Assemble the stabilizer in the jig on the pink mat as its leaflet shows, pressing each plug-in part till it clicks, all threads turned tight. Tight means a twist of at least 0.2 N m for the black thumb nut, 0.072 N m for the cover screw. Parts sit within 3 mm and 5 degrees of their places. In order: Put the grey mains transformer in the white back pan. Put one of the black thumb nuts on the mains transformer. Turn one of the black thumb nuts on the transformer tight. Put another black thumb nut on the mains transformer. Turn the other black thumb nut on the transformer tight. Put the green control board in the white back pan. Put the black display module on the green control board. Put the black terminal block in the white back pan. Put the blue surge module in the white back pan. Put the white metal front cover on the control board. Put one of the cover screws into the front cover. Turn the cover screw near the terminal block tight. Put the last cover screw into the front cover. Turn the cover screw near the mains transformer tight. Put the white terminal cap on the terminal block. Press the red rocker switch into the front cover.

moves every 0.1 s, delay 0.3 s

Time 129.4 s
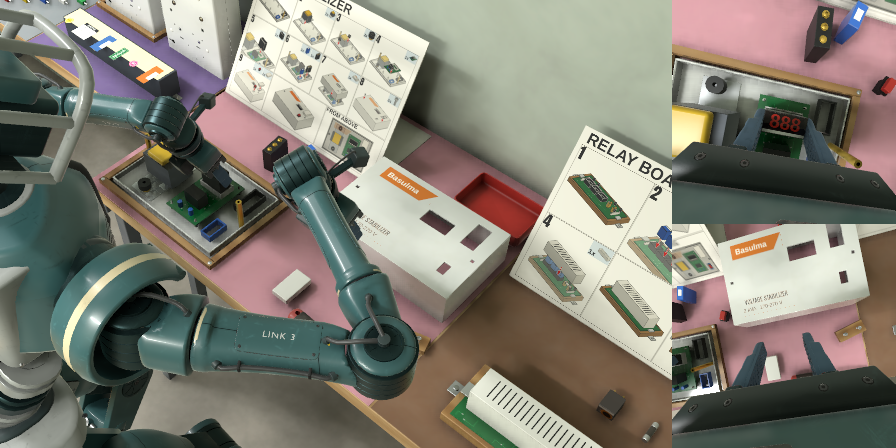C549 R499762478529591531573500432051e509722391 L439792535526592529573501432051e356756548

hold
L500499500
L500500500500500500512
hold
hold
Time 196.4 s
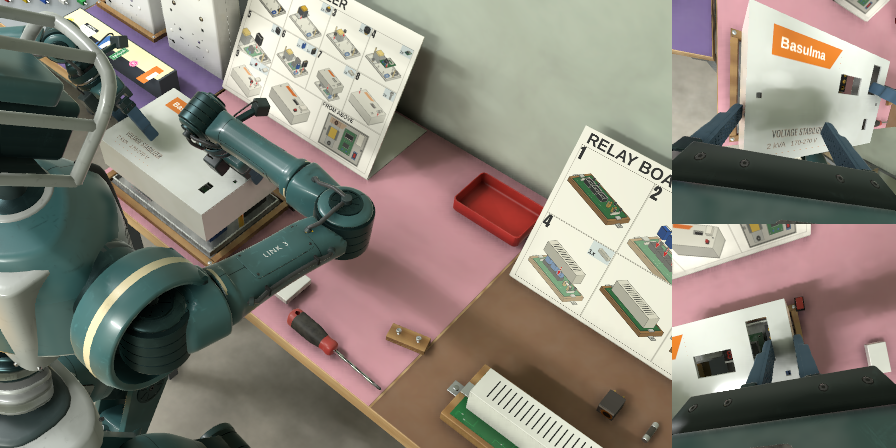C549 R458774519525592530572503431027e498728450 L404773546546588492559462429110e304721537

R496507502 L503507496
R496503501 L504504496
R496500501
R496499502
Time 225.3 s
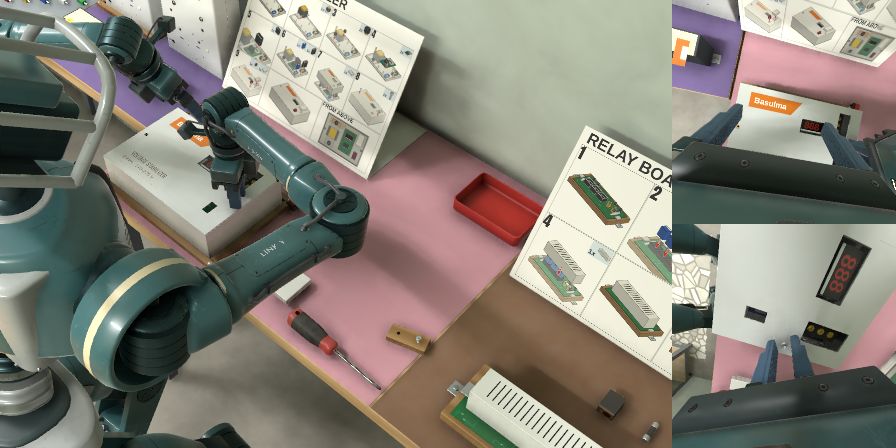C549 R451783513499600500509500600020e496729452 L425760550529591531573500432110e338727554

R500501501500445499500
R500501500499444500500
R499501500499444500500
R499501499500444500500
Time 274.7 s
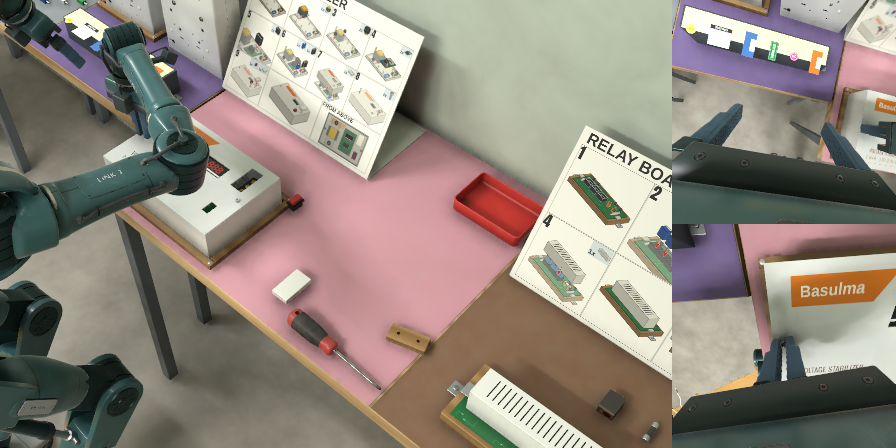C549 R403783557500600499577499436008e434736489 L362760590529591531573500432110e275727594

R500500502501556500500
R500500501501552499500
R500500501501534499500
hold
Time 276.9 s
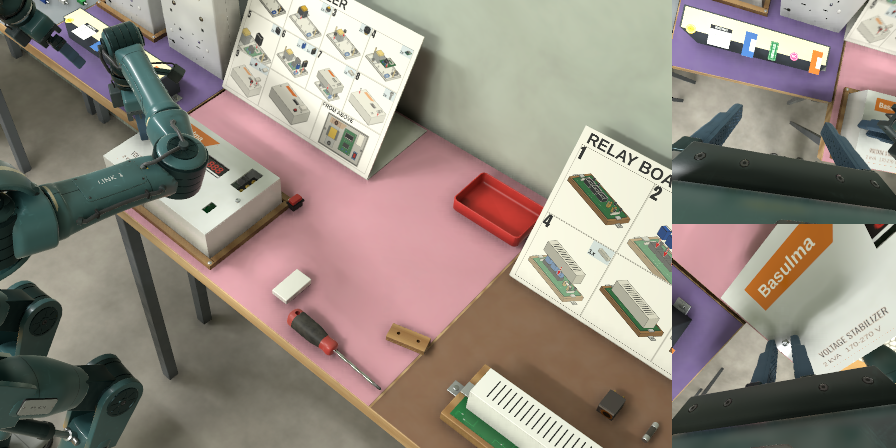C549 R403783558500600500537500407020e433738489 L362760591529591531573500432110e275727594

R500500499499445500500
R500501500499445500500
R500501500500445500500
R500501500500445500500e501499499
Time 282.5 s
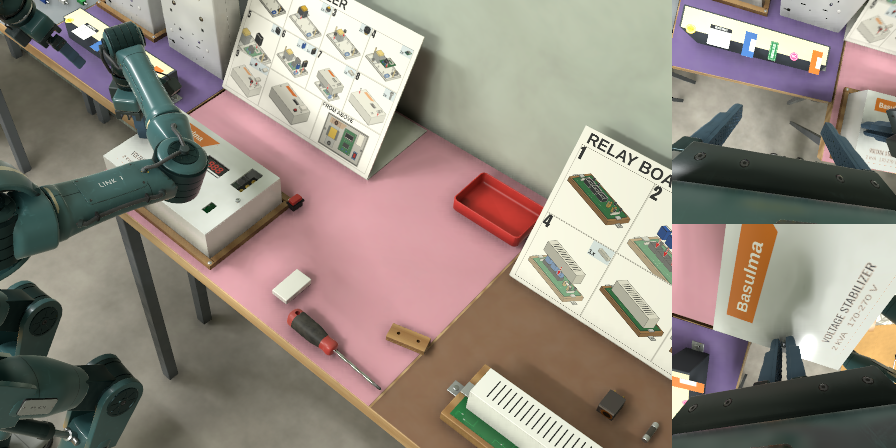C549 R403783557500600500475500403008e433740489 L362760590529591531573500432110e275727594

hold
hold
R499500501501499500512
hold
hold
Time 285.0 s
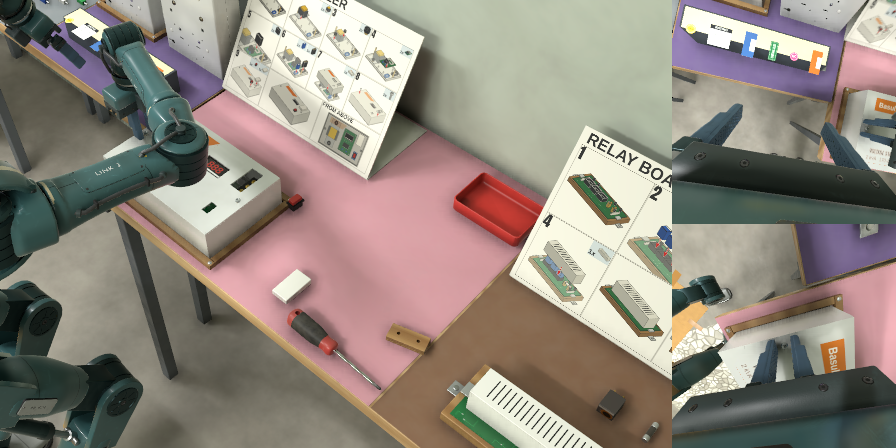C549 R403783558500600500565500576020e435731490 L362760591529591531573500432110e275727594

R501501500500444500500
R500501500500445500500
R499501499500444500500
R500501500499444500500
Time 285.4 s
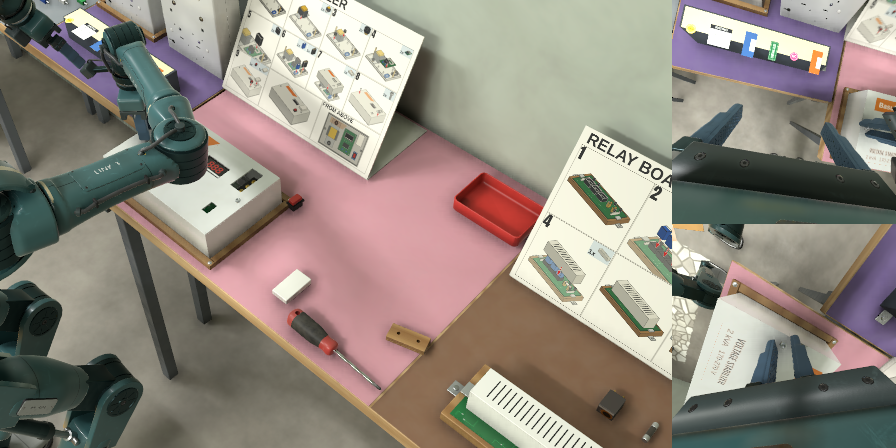C549 R403783558500600500500500600020e435730490 L362760590529591531573500432110e275727594

R500501500499445500500
R500501500499445500500
R500501499500444500500
R500501499500449500500
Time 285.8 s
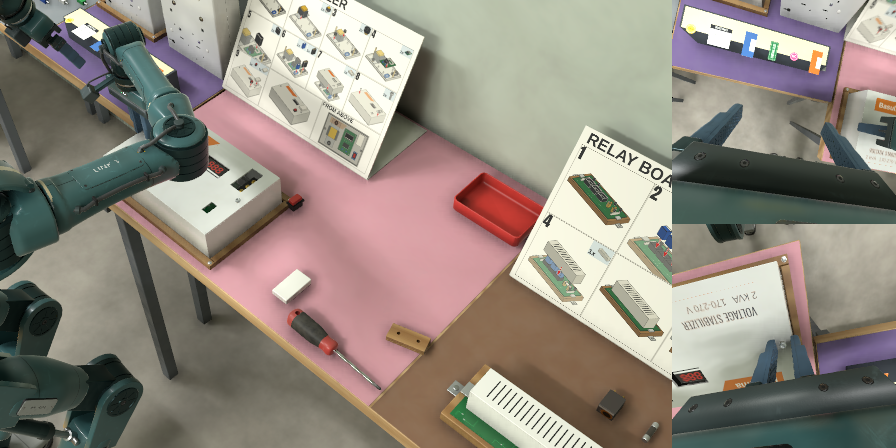C549 R403783558500600500426500567020e435728490 L362760590529591531573500432110e275727594

R500501499500468500500
R501501499500488500500
hold
hold
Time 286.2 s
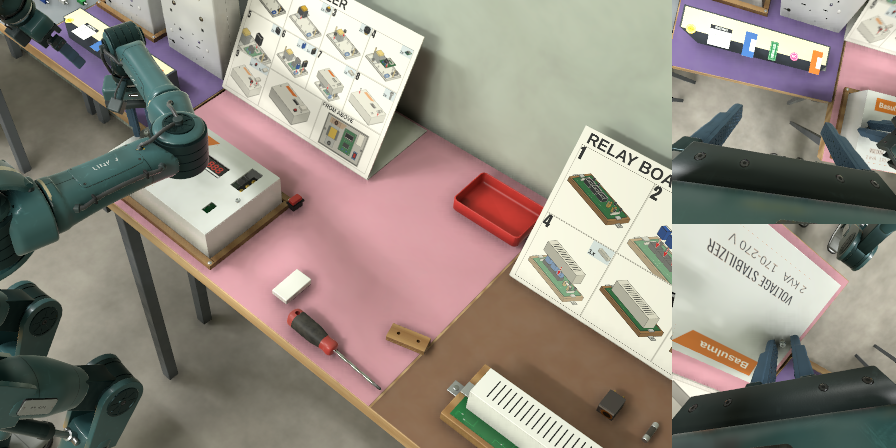C549 R403783558500600500401500489020e435727490 L362760591529591531573500432110e275727594

R500501500499500499480
hold
hold
R500501500
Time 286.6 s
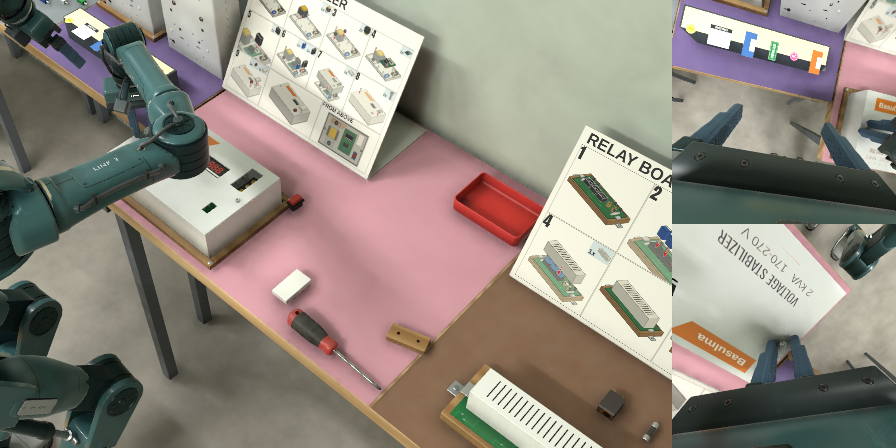C549 R403783558500600500401500484020e436727489 L362760590529591531573500432110e275727594

R499501500501504500500
R499501500501523500500
R499501500500544501500
R499501500500554501500
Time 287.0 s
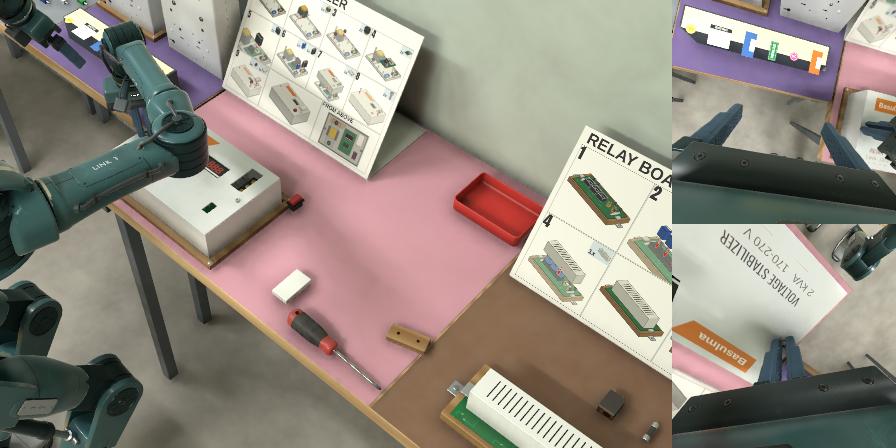C549 R403783558500600500401500484008e435726490 L362760590529591531573500432110e275727594

R499501500500556500500
R499501500501556500500
R499501500501556500500
R499501500500557500500
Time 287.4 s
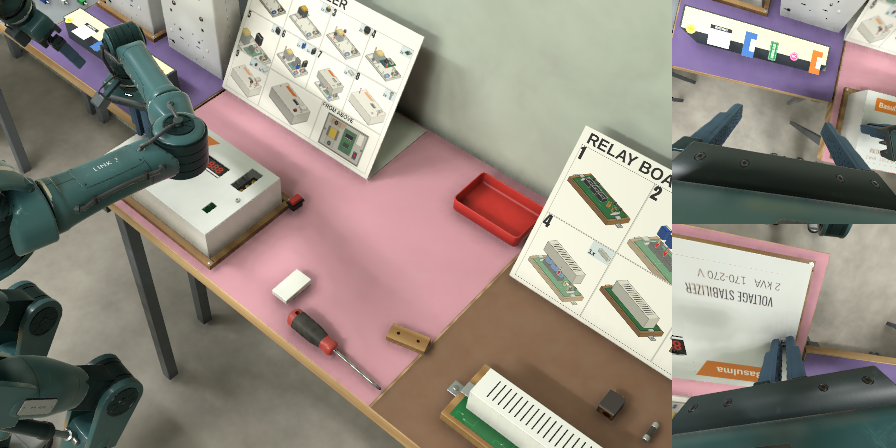C549 R403783558500600500411500545008e435727490 L362760590529591531573500432110e275727594

R499501500500556500500e498508501
R499501500501556500500
R499501501501557500500
R499501501501556500500
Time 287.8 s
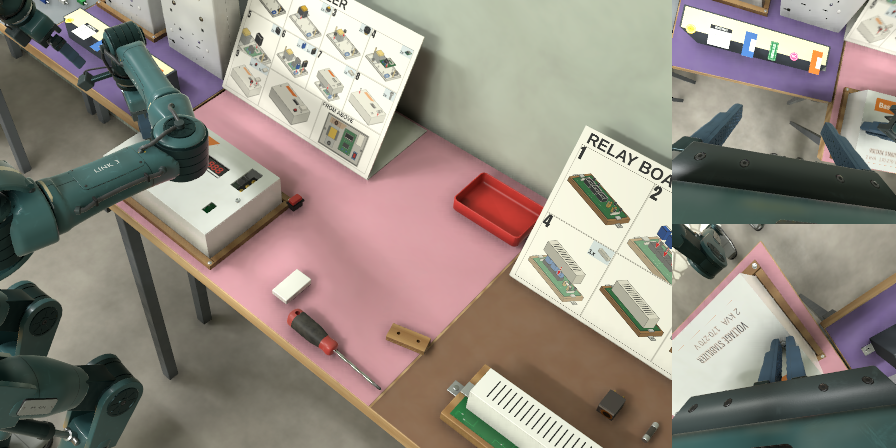C549 R403783557500600500471501596008e435728489 L362760590529591531573500432110e275727594

R499501501501556500500
R499501501501556500500
R499501501501556500500
R499501501501557500500
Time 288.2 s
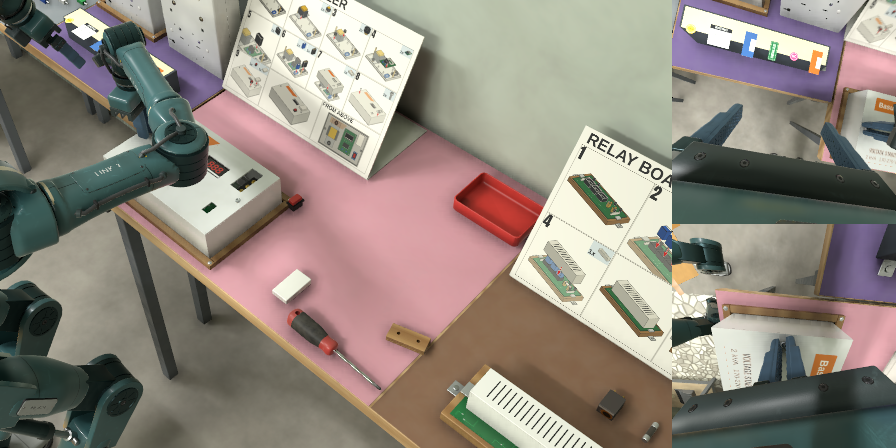C549 R403783557500600500551500586008e435731489 L362760590529591531573500432110e275727594

R499500501501556500500
R499500501501556500500
R499500501501555500500
R499500501501555500500
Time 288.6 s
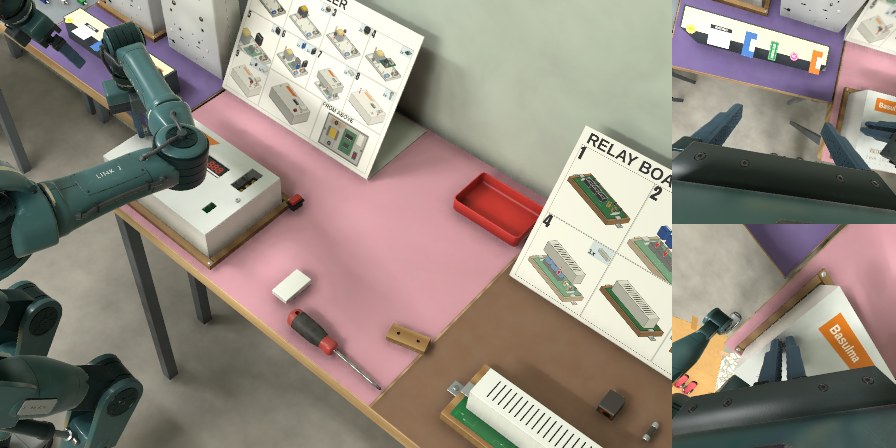C549 R403783557500600499598500521008e435733489 L362760590529591531573500432110e275727594

R499500501501556500500
R499500501501556500500
R499500501501555500500
R499500501500556500500
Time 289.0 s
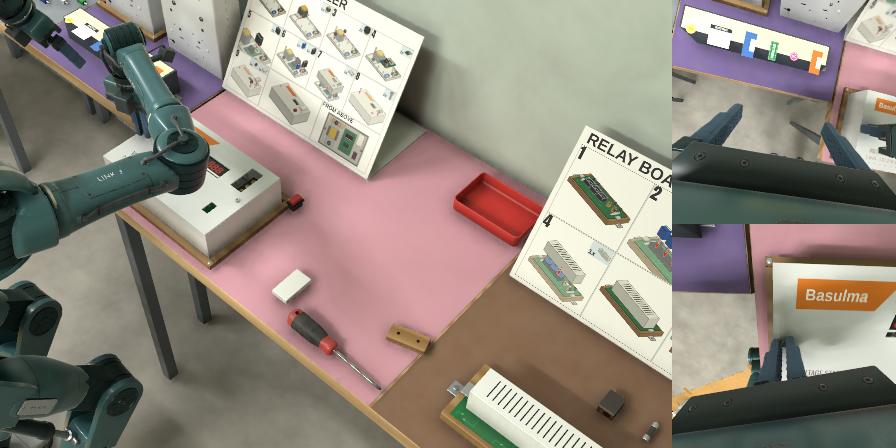C549 R403783557500600500582500443008e434735489 L362760590529591531573500432110e275727594

R499500501500555500500
R499500501501555500500
R499500501501551500500
R499500501501533500500
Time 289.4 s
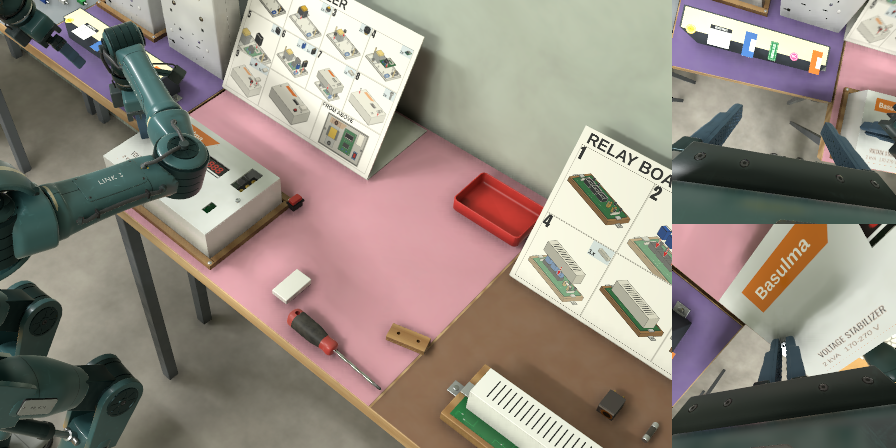C549 R403783557500600499514499401008e433738489 L362760590529591531573500432110e275727594

hold
R499500501500502501500
hold
hold
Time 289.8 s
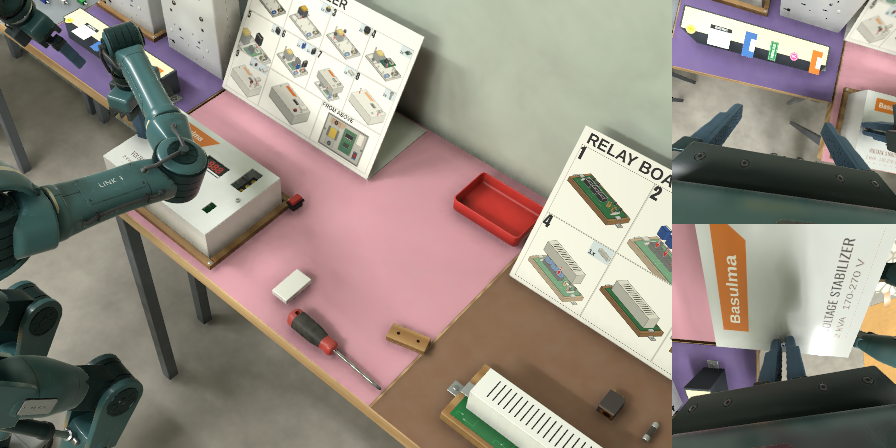C549 R403783557501600500457500410008e432740489 L362760590529591531573500432110e275727594

hold
R499500501501499500512
hold
hold
hold
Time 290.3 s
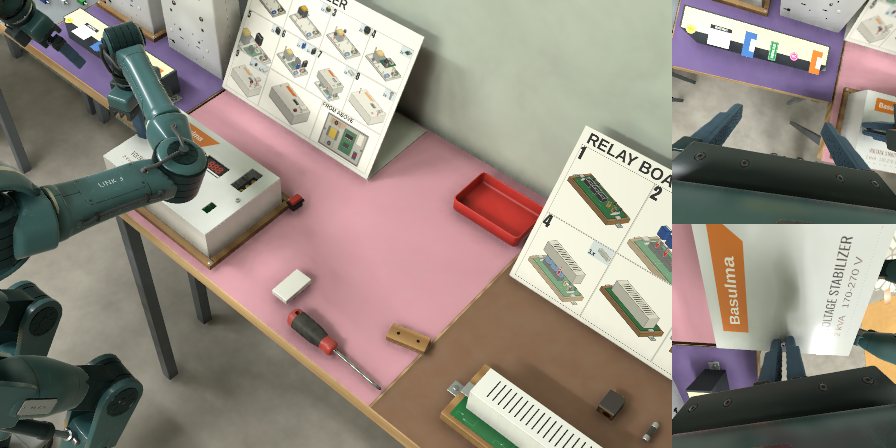C549 R403783557500600499456499410008e432740489 L362760590529591531573500432110e275727594

R501500500500496500500
R501500500500477500500
R501500500499457500500
R500500500499448500500
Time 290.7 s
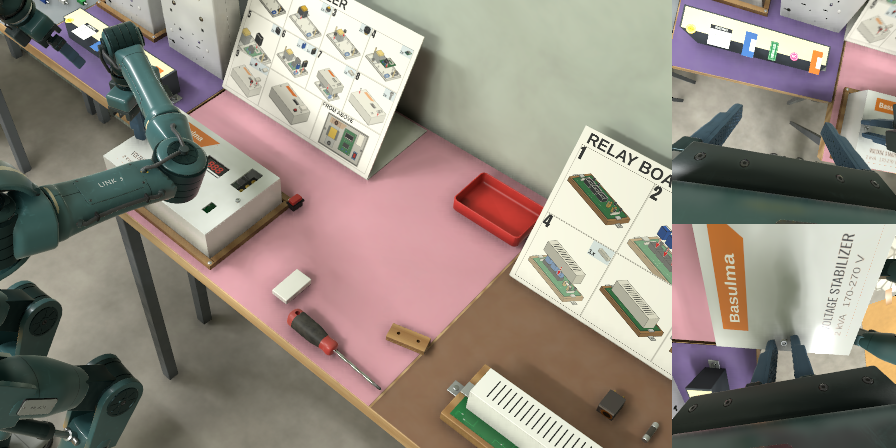C549 R403783558500600500456500410020e432740489 L362760591529591531573500432110e275727594

R499500500500446500500
R500500499500444500500
R500500500500445500500
R500500500499445500500e501496500
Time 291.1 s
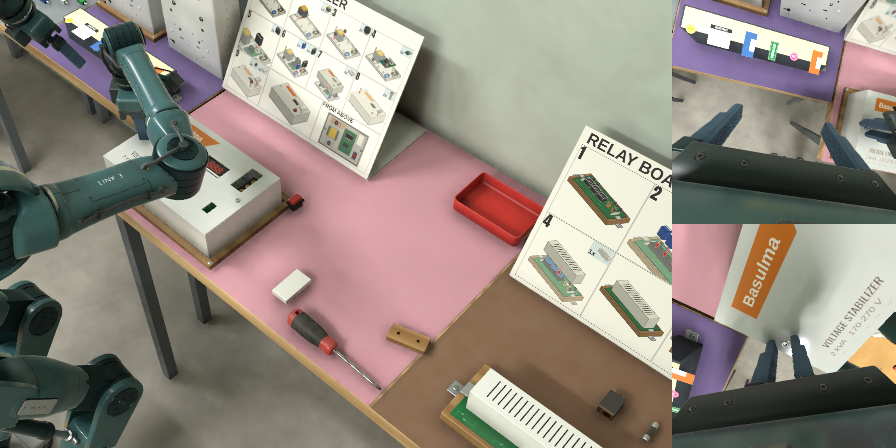C549 R403783558500600500507500400020e433738489 L362760590529591531573500432110e275727594

R500500500499445500500
R500500500500445500500
R500501500500445500500
R500501500500445500500
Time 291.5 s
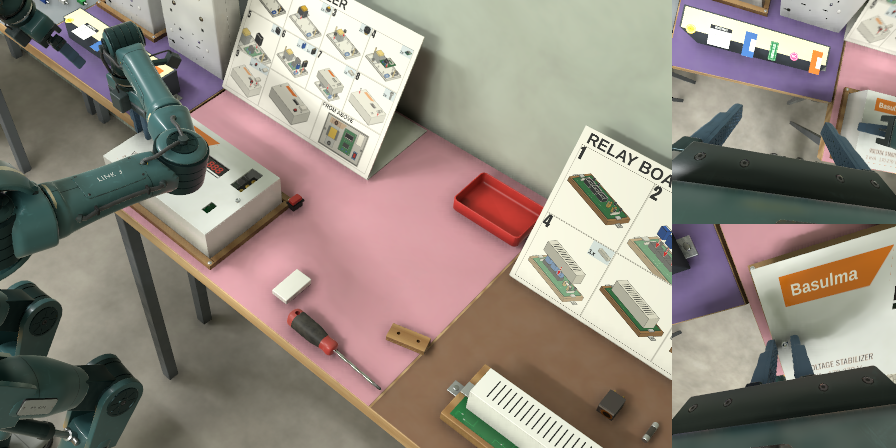C549 R403783558500600500578500438020e434735489 L362760590529591531573500432110e275727594

R500501500499445500500
R501501499499445500500
R501501499499445500500
R500501499500445500500
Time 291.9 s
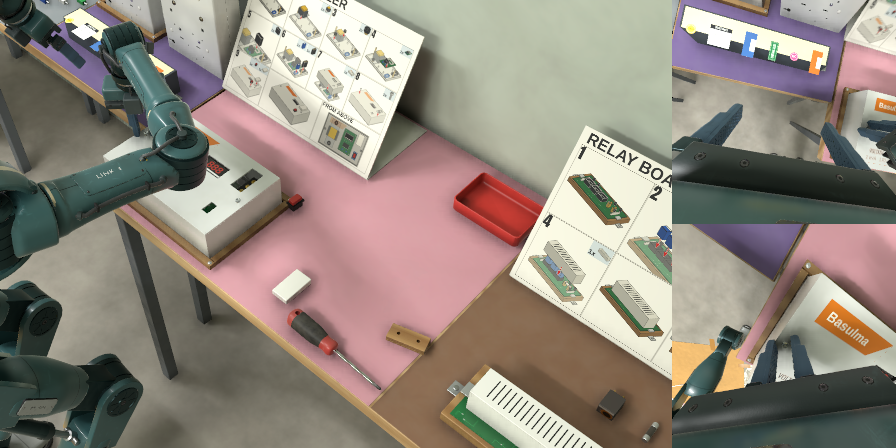C549 R403783558500600500599500515020e434733489 L362760591529591531574500432110e275727594

R500501499500444500500
R501501499499445500500
R501501499499445500500
R501501500500445500500
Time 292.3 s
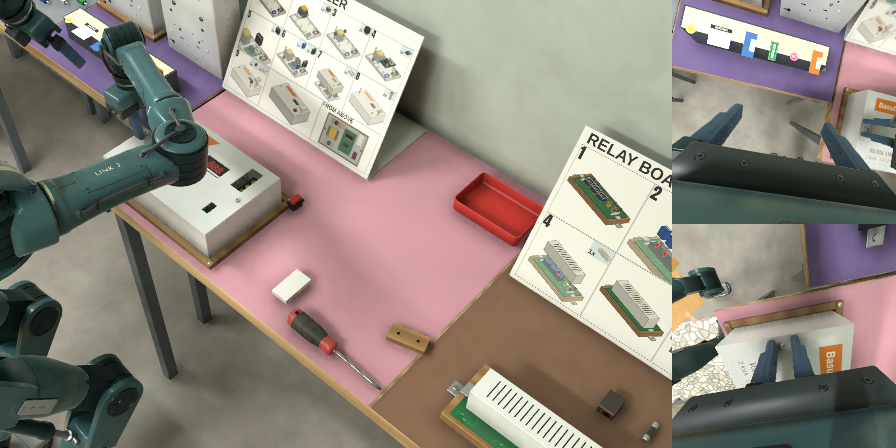C549 R403783558500600500557500582020e435731490 L362760591529591531573500432110e275727594

R500501500500444500500
R500501500500445500500
R501501500500445500500
R500501500499445499500
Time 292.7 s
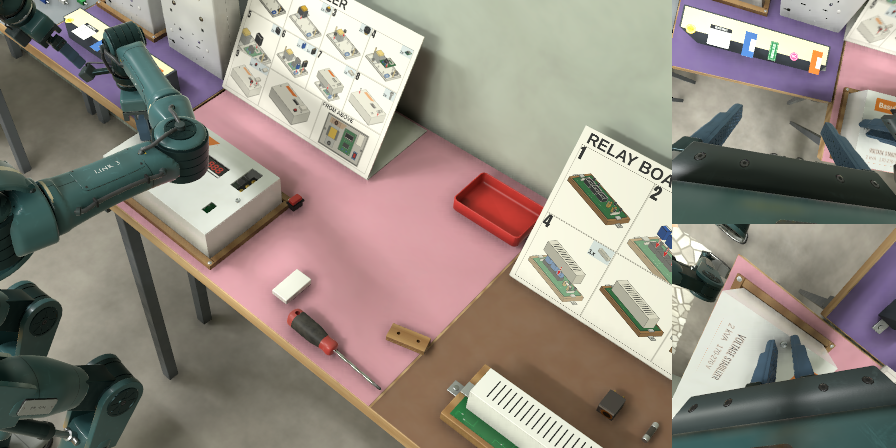C549 R403783558500600500479500598020e435729489 L362760590529591531573500432110e275727594

R501501501500444499500
R500501500499444500500
R500501499499448500500
R500501499500467500500
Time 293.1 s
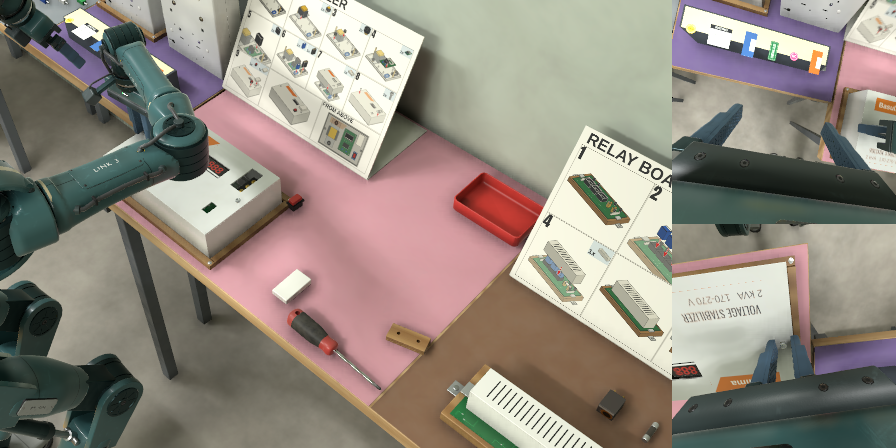C549 R403783558500600500415500552020e435727490 L362760590529591531573500432110e275727594

hold
hold
hold
R500501499499500500480
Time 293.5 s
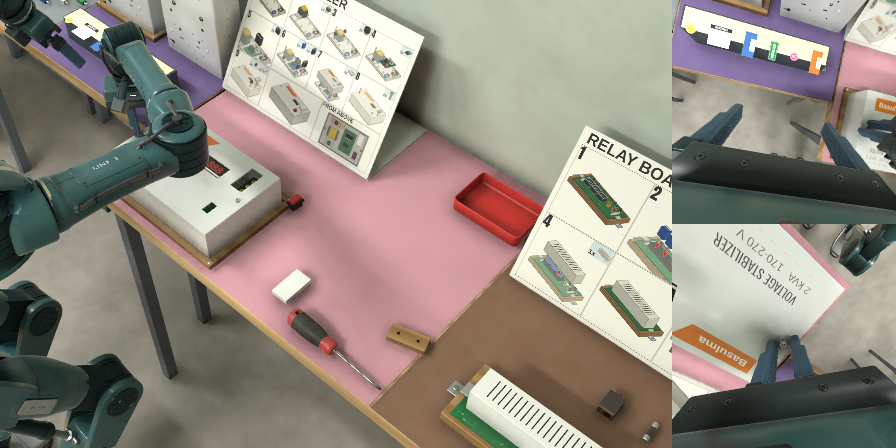C549 R403783558500600500401500486020e435726490 L362760591529591531573500432110e275727594

hold
hold
hold
hold
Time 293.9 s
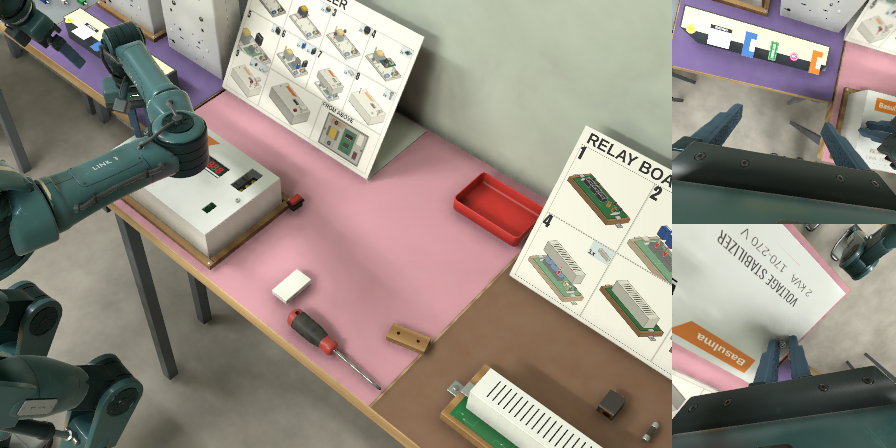C549 R403783558500600500401500484011e435726490 L362760590529591531573500432110e275727594

hold
R499501500500513500500
R499501500500534500500
R499501500500549500500e499507500
R499501500501555500500
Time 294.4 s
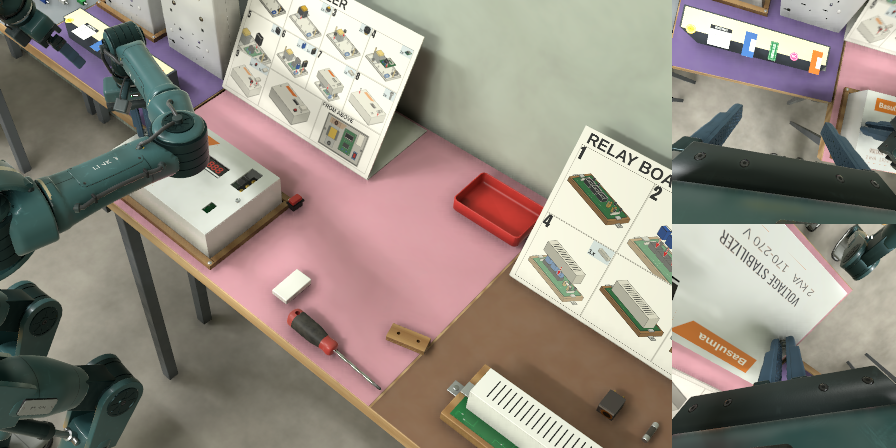C549 R403783558500600500401500486008e435726490 L362760590529591531573500432110e275727594

R499501500501556500500
R499501500500556500500
R499501500500556500500
R499501500501556500500
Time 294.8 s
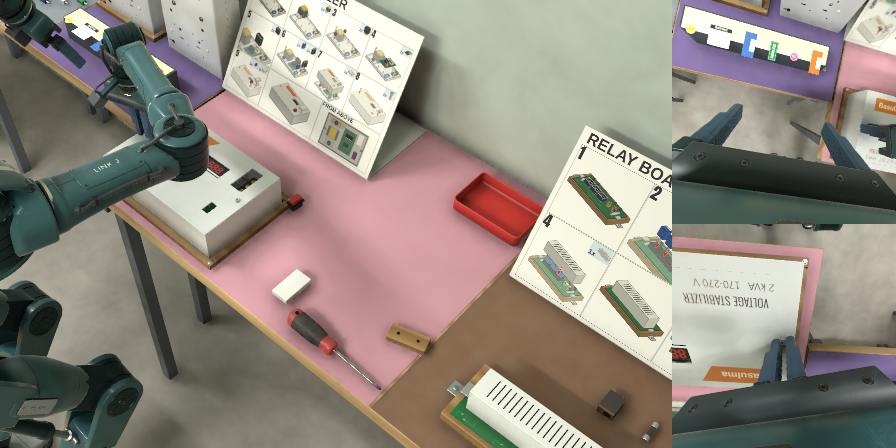C549 R403783558500600500416500554008e435728490 L362760590529591531573500432110e275727594

R499501500501556500500
R499501501501555501500
R499501501501555501500
R499501501501556500500
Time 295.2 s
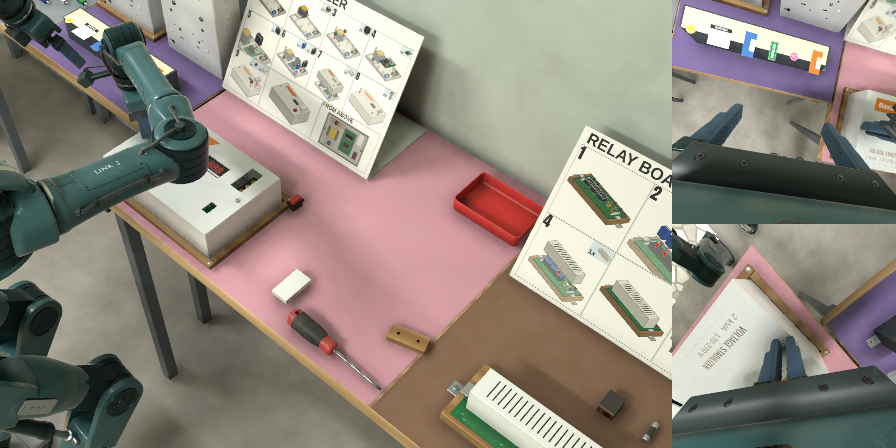C549 R403783557501600500472500596008e435729489 L362760590529591531573500432110e275727594

R499501501500557500500
R499501501501556500500
R499500501501555500500
R499500501501556500500
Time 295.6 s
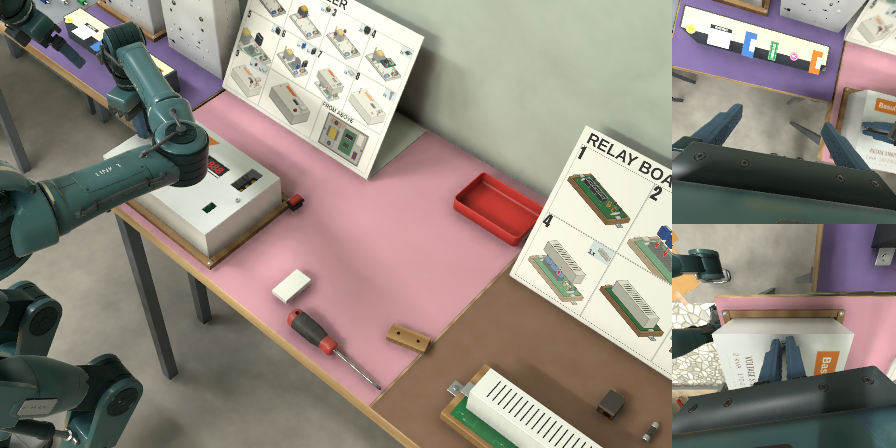C549 R403783557500600500559500581008e435731489 L362760590529591531573500432110e275727594

R499500501501556500500
R499500501501555500500
R499500501501556500500
R499500501501555500500
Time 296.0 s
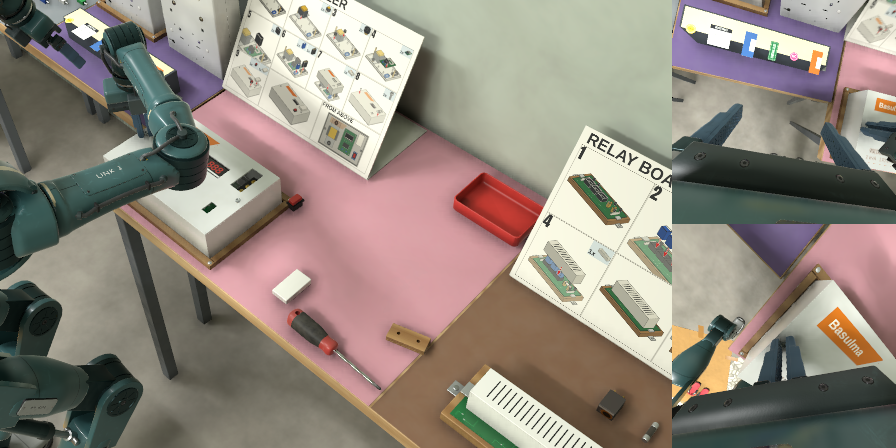C549 R403783557500600500599500512008e435733489 L362760590529591531573500432110e275727594

R499500501500556500500
R499500501500555500500
R499500501501555500500
R499500501501556500500
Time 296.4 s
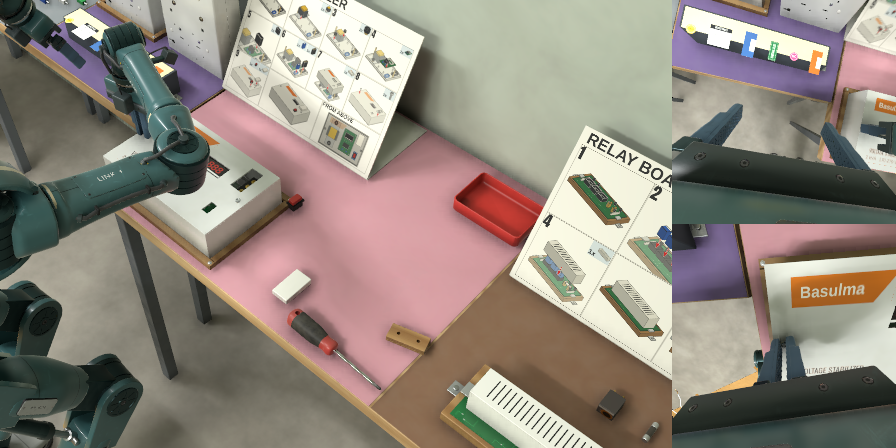C549 R403783557500600500576500435008e434735489 L362760590529591531573500432110e275727594

R499500501501544500500
R500500501500521500500
hold
R500500501
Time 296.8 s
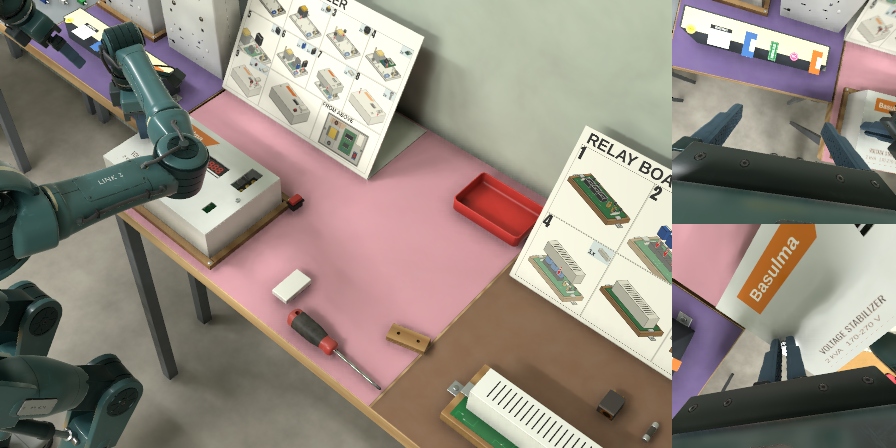C549 R403783557500600500507500400008e433738489 L362760590529591531573500432110e275727594

hold
R500500501501506500500
R500500501501517500500
R500500501501525500500
R500500501500528500500
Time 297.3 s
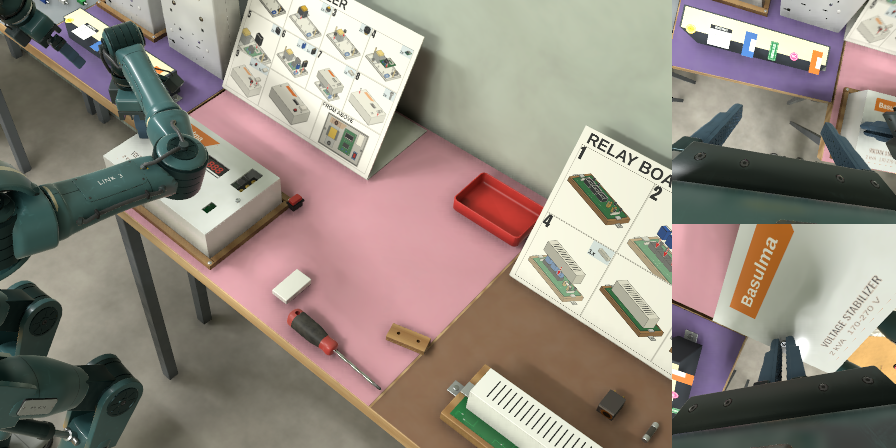C549 R403783557500600499497499400008e433738489 L362760590529591531573500432110e275727594

R500500501500522500500
R500500501500511500500
hold
hold
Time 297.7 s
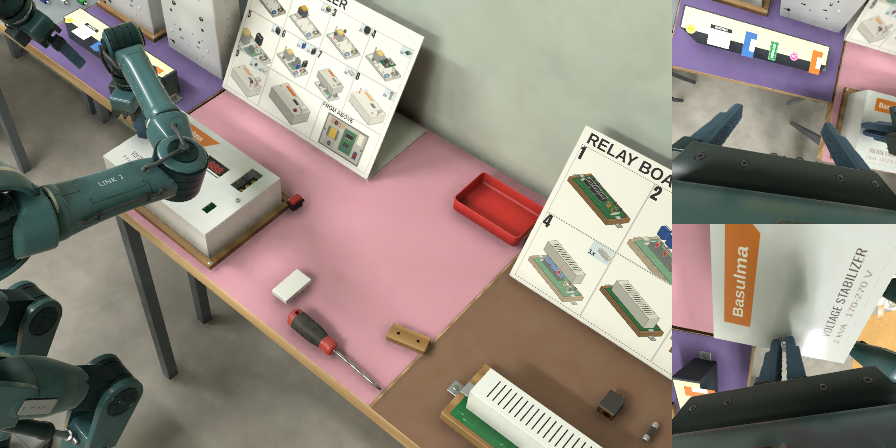C549 R403783557500600500470500404008e433739489 L362760590529591531573500432110e275727594

R500500500
R500500500500500500512
hold
hold
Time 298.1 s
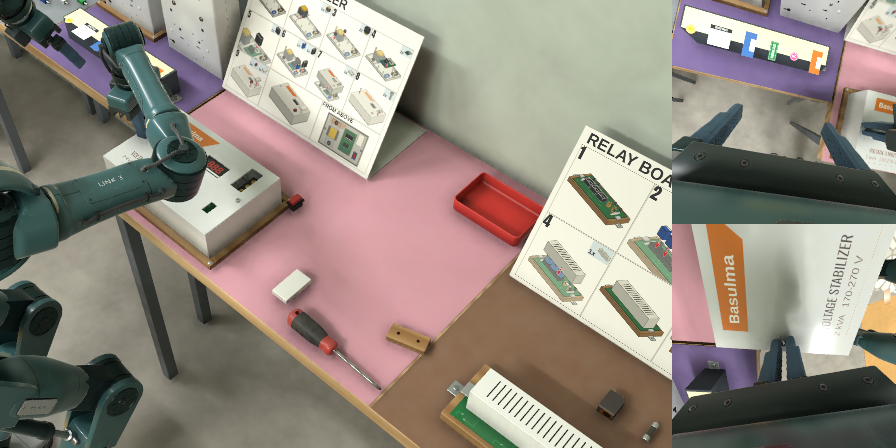C549 R403783557500600499456499410008e432740490 L362760590529591531573500432110e275727594

hold
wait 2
R500496500
R500491500
R500484500
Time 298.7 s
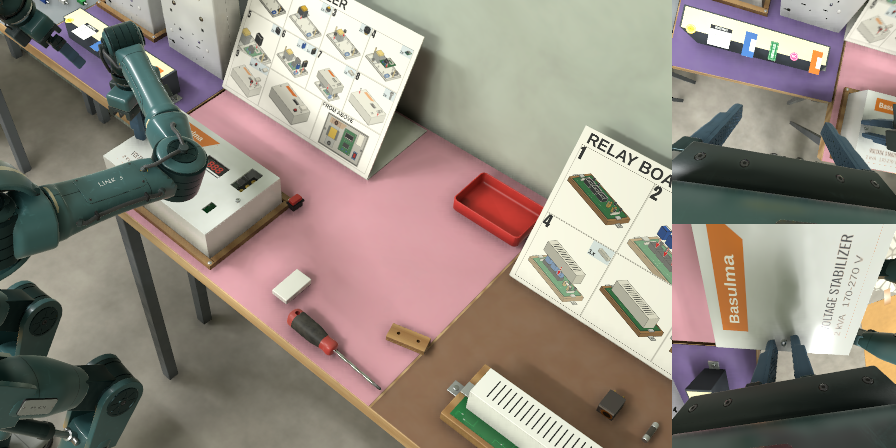C549 R403783558500600499456499410020e432740490 L362760591529591531573500432110e275727594

R501479498500499500534
R506477492500497499500e509481496
R512480485499494498500e516474488
R520485474499490496500e522472478
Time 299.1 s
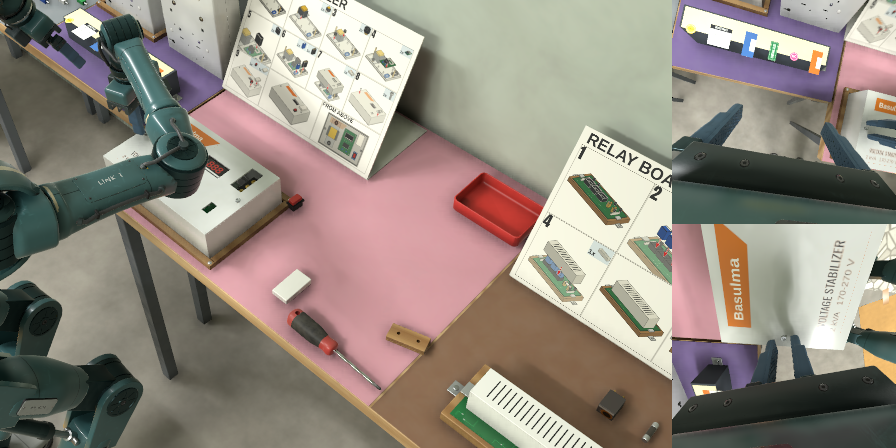C549 R403778557500600499456500410020e433738490 L362760591529591531573500432110e275727594

R527490465499486495500e525479468
R532494459499483495500
R534496455498482494500
R535496455499482494500
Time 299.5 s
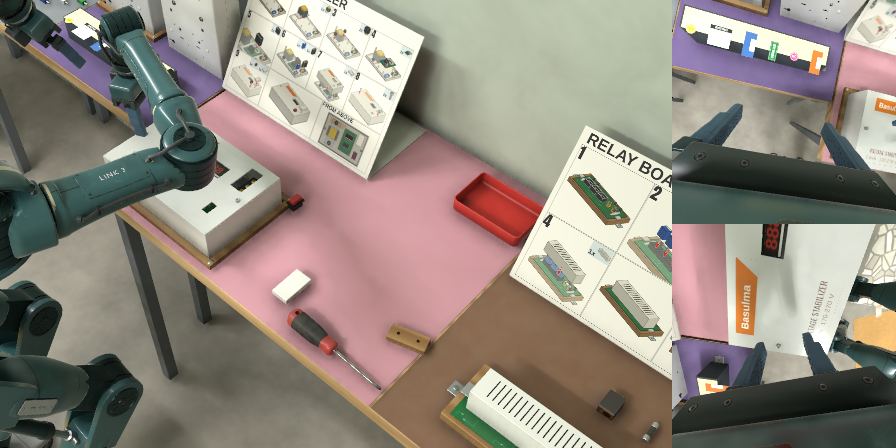C549 R409770549505600499467501406054e439728485 L362760591529591531573499432110e275727594

R535497456499481494500
R533497457499482494500
R532498459499483494500
R532500459499483494500
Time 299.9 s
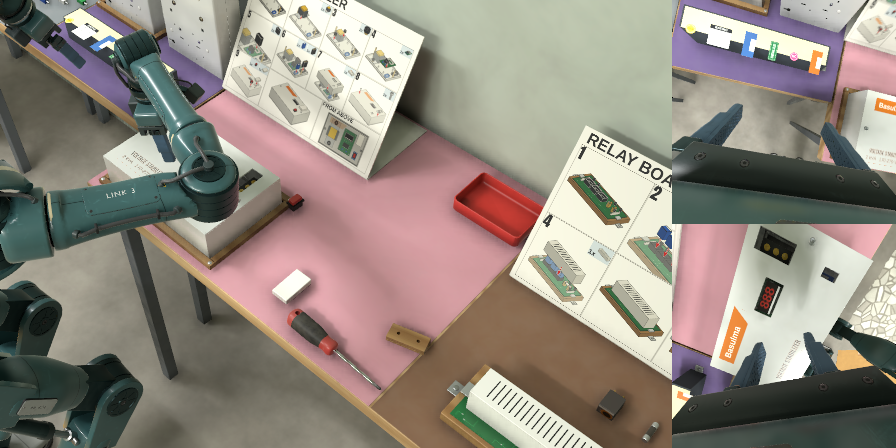C549 R422769533512599501490502401054e449725466 L362760591529591531573499432110e275727594

R533502457500482494500
R533505457501482495500
R534507457502482495500
R533508459503482495500
